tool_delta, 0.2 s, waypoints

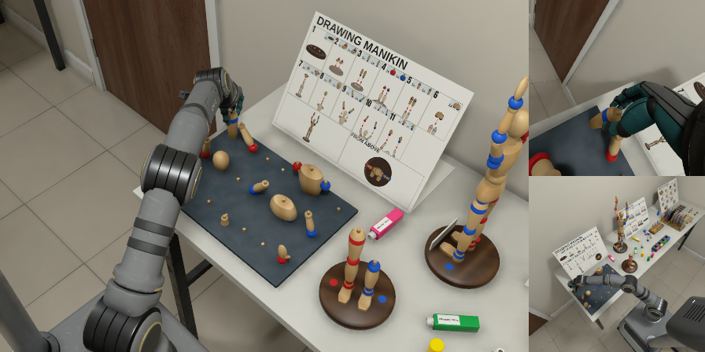R -85 1005 1062, -1 100 1, 38 0 93, 26, tips 13 20 104, 20 58 105, 6 58 105. Base. Camera 1885, -1 76 65, 100 1 0

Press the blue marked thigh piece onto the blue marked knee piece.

R500500500500500500501t499498500i500496500m499500500 B500500500
